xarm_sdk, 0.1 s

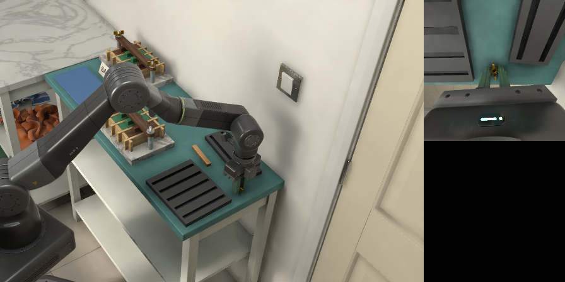R 567 -430 13, 0 0 -100, 98 -20 0, 16. Base. Camera -471 -981 1234, 63 40 -66, 59 -80 7
arm.set_servo_cartesian([567.0, -430.1, 13.0, -179.9, -0.1, 78.6])
arm.set_gripper_position(122)
base.move(0.0, 0.0, 0.0)

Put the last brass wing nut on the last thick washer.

arm.set_servo_cartesian([567.3, -428.3, 17.7, -180.0, 0.0, 78.6])
arm.set_gripper_position(59)
base.move(0.1, 0.1, 0.0)
